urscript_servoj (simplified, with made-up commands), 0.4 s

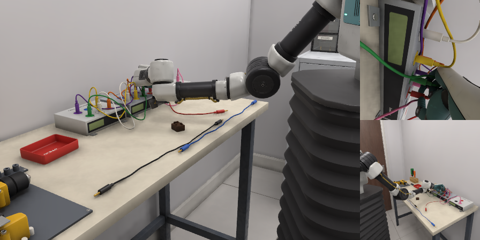R joints 29 16 56 -57 -55 12, 548 -539 71, -21 -87 -44, 97 -26 5, 0, tips 13 37 106, 18 56 109, 6 45 62, -11 43 56, -22 42 50. Torso joints 362. Base. Camera 376 741 390, 5 -94 -33, -100 -5 -1
servoj([0.5076, 0.2801, 0.9772, -0.9883, -0.9679, 0.2103])
rq_move(255)
set_thumb([0.013, 0.037, 0.106])
set_index([0.018, 0.056, 0.109])
set_middle([0.006, 0.045, 0.062])
set_ring([-0.011, 0.043, 0.056])
set_little([-0.022, 0.042, 0.050])
set_torso([0.362])
set_base([0.000, 0.000, 0.0000])

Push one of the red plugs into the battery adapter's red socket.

servoj([0.5064, 0.2785, 0.9541, -0.9907, -0.9590, 0.2244])
set_thumb([0.022, 0.064, 0.086])
set_index([0.025, 0.029, 0.086])
set_ring([-0.010, 0.043, 0.056])
set_little([-0.022, 0.042, 0.051])
